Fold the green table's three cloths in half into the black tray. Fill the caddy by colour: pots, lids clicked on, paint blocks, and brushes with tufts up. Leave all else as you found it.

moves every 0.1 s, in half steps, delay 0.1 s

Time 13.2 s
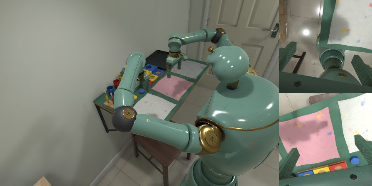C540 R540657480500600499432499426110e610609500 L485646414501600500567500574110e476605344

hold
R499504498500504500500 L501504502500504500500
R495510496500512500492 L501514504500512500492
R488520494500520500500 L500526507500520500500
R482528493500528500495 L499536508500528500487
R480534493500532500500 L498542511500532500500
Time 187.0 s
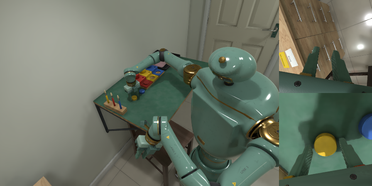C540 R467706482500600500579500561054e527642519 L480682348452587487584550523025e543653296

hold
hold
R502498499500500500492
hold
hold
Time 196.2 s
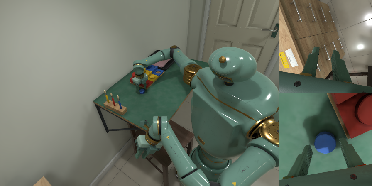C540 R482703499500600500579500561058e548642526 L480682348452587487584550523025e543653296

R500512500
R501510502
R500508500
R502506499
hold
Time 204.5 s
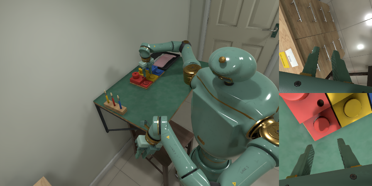C540 R494680516500600501579500561047e567635527 L480681348452587487584550523025e543653296

R453474428498500501500
R453472428
R451468426498500501505
R450470428
R450470428500500500500
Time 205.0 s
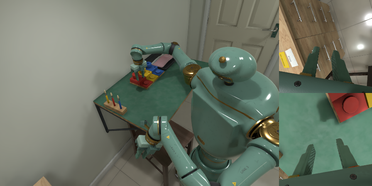C540 R479672494500600500579500561042e542635525 L480681348452587487584550523025e543653296

R450472428
R450474428
R449478430
R449482430498500501503e421512452
R449488433e432498454
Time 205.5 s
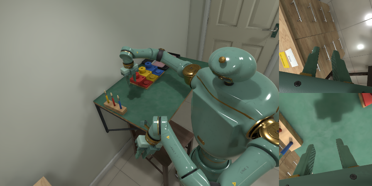C540 R465666474500600500579500561045e518640514 L480682348452587487584550523025e543653297

R452492436501500502495e442490454
R449496436e445484451
R448500434e447478447
R451502439e453480448
R457504447e462482453
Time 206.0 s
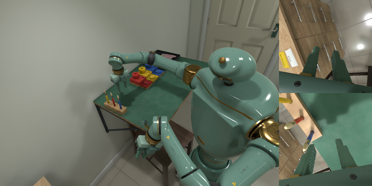C540 R451665457501600501579499561040e502635500 L480682348452587487584550523025e542654296

R467510463e475488467
R479518476e489496483
R489532488
R495542494
R498548497
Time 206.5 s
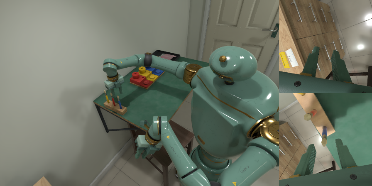C540 R445672450500600500579500561040e499636495 L480681348452587487584550523025e543653297

R497546500
R500542500
R503536500
R501528502
R501520502
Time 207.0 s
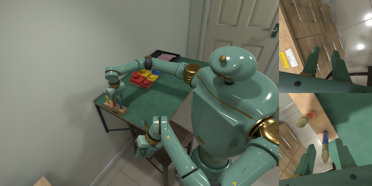C540 R445683450500600500579500561040e499641496 L480681348452587487584550523025e543653297

R500510500
hold
R503500500
hold
R502500499500500500497
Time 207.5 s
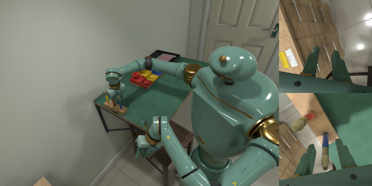C540 R445684450500600500579500561040e499642496 L480682348452587487584550523025e543653297

R500500500500500500507
R500502500500500500495
R501506502
R503510500500500500495
R503510500
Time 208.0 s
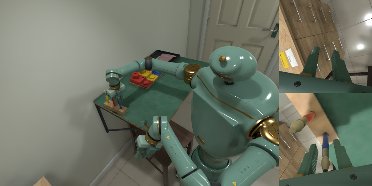C540 R445686450500600500579500561027e500642496 L480682348452587487584550523025e543653297

R500508500500500500497
R500506500
hold
R503500500
R503500500500500500495
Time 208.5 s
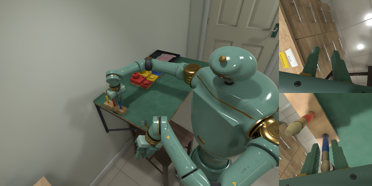C540 R445688450500600500579500561024e500643496 L480682348452587487584550523025e543653297

hold
R500498500500500500495
hold
R501498502500500500496
hold
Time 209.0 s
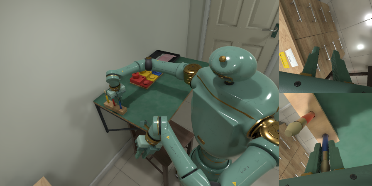C540 R445688450500600500579500561013e500643496 L480682348452587487584550523025e543653297

R502500499500500500497
R502500499
R502500499500500500497
R500500500500500500497
R500500500500500500497
R500500500500500500497
R500500500498500501497
R501500502498500501497
R503500500500500500497
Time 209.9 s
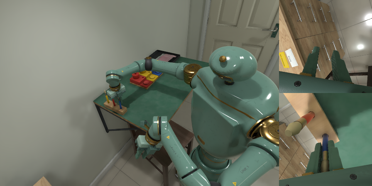C540 R445688450500600500579500561012e500643496 L480682348452587487584550523025e543653297

R502500499500500500497
R500498500
R500492500500500500497
R502484499500500500497
R503474500500500500497
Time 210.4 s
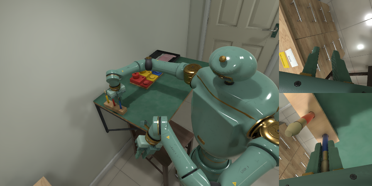C540 R445687450500600500579500561012e500643496 L480682348452587487584550523025e543653297

R503468500500500500497
R500466500500500500497
R501464502
R507464510
R513466520500500500497
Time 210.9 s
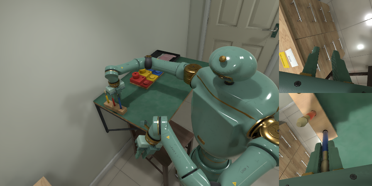C540 R445678451500600500579500561012e500638496 L480682348452587487584550523025e543653297

R520474533500500500497
R527484542
R534488555
R540490562
R545492572
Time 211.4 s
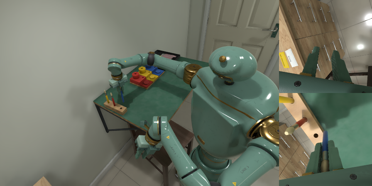C540 R451673460500600500579500561012e506637503 L480682348452587487584550523025e543653297

R548492579
R553492586
R555494589
R553496590e573514543
R553496590e572514538
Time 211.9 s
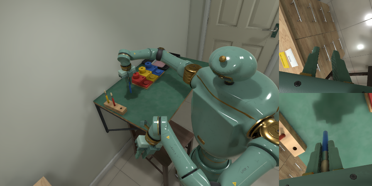C540 R464671482499600500579501561012e523638517 L480682348452587487584550523025e543653297

R551496587e570514532
R550498585502500499497e568502523
R549500584500500500497e569494521
R547498582e568482516
R543498580e567476512
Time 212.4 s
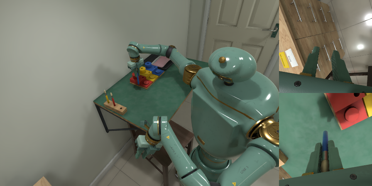C540 R478670505500600500579501561012e543640525 L480681348452587487584550523025e543653296

R543498580502500499500e562482508
R545498582e555488506
R545498582e548490504
R543498580
R542498578
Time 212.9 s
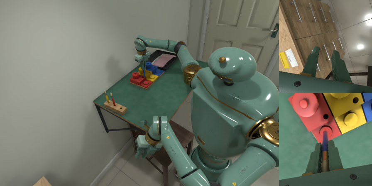C540 R491670529500600500579500561012e562635527 L480681348452587487584550523025e543654296

R542498578
R541500577500500500500
R541500577e523492497
R540500575e516496498
R537502575
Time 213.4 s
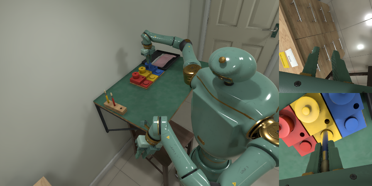C540 R503670551500600499579500561012e569632527 L480682348452587487584550523025e543654296

R537504575
R534504567
R528506554
R519512538
R512514526
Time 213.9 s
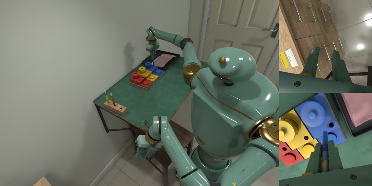C540 R512671568500600500579500561012e569630527 L480681348452587487584550523025e543654296

R507512515
R503510508
hold
hold
hold
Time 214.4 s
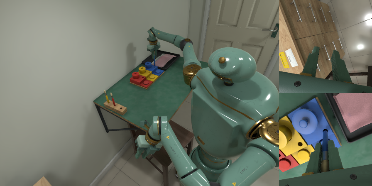C540 R513674571500600500579500561012e569631527 L480682348452587487584550523025e543654296

R503500498
R503502498
R502506499
R500510497
R499514498
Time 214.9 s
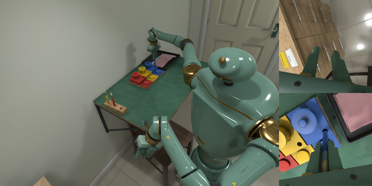C540 R514675571500600500579500561012e570632527 L480681348452587487584550523025e543654296

R500516500
R500514500e501516502
R502510499
R502506499
hold
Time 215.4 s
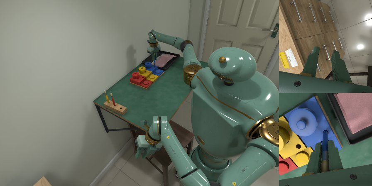C540 R513679570500600500579500561012e570635527 L480681348452587487584550523025e543653296

hold
hold
R501504502
R501508502
R500512500
R499516498
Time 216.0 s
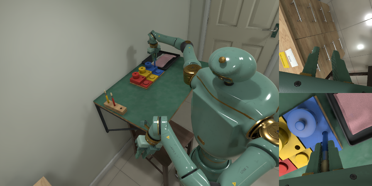C540 R513681571500600500579500561012e570636527 L480681348452587487584550523025e543653296

R502518499
R502516499
R500512500
R500508500
hold
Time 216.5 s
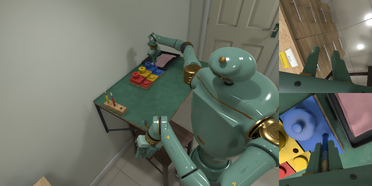C540 R513685571500600500579500561012e571638527 L480681348452587487584550523025e543653296

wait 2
R501500502
R501502502
R500504500
R502504499
hold
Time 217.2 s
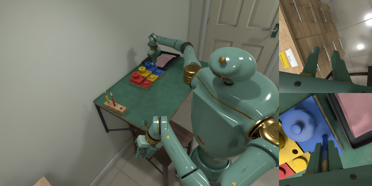C540 R513685571500600500579500561012e571638527 L480681348452587487584550523025e543653296

hold
hold
R500502500500500500514
R500498500500500500530
hold
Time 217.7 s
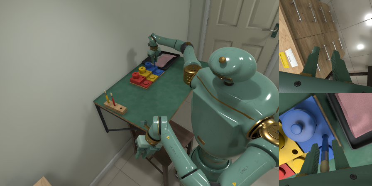C540 R513686571500600501579500561040e571638527 L480682348452587487584550523025e543654296

hold
hold
hold
hold
hold
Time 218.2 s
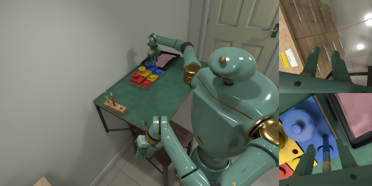C540 R513685571500600500579500561042e571638527 L480681348452587487584550523025e543653296

hold
hold
hold
hold
hold
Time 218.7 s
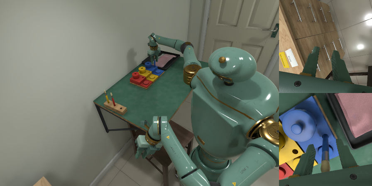C540 R513685571500600500579500561042e571638527 L480681348452587487584550523025e543653296

hold
hold
R502486499
R502470499
R502456499
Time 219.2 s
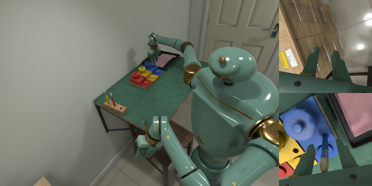C540 R513683571500600500579500561042e571637527 L480682348452587487584550523025e543653296

R502448499
R500446500e493476498
R500450500
R499454498
R496458495
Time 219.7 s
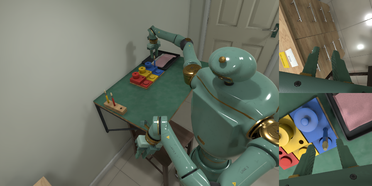C540 R513670571500600501579500561042e570630527 L480681348452587487584550523025e543653296

R487466483
R474472469
R466484458
R461494452
R456498446e480508503
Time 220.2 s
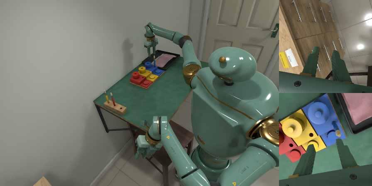C540 R506662562500600501579500561042e566626526 L480682348452587487584550523025e543653296

R451498439e477514503
R446498433
R441498426498500501503
R440500425
R437498424500500500496
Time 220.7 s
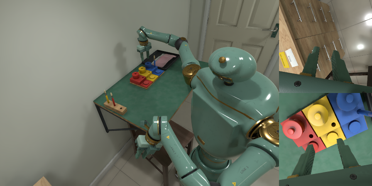C540 R490662544500600501579500561045e558628526 L480681348452587487584550523025e543653296

R435498421
R435500418
R435498418
R435498421
R436500426
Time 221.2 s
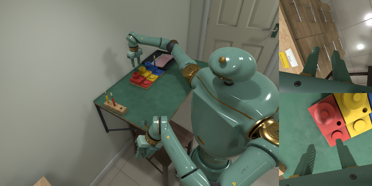C540 R472662522500600501579499561041e540631524 L480681348452587487584550523025e543653296

R441500432
R458500452498500501500
R477500473
R485498484
R485498484
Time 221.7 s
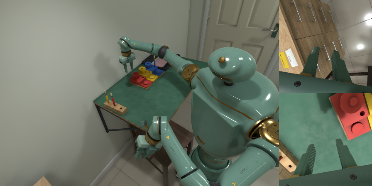C540 R462663511500600500579500561041e528636520 L480682348452587487584550523025e543653296

R484500482
R484498482
R485496484
R485496484
R470500467
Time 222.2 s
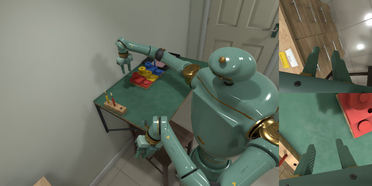C540 R457662506500600500579500561041e521639516 L480681348452587487584550523025e543653296

R449502446
R436502433
R434502430500500500500e438480449
R435502431e443474445
R438500434e448478442
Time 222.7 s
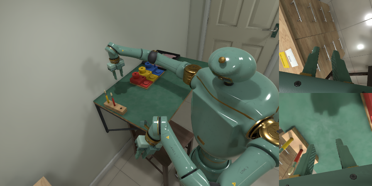C540 R441663489501600500579499561041e506635504 L480682348452587487584550523025e543654296

R440504438e451482439
R443506438e454476437
R447508440e458476434
R451508442e459482430
R459512453e470490440
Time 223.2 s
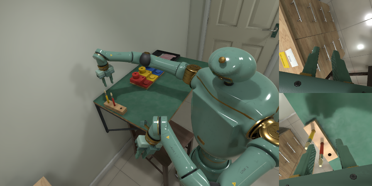C540 R425665473500600500579499561041e494629485 L480682348452587487584550523025e543653297

R469520466e476496453
R481530479e487508477
R490540487
R495546496
R497546500
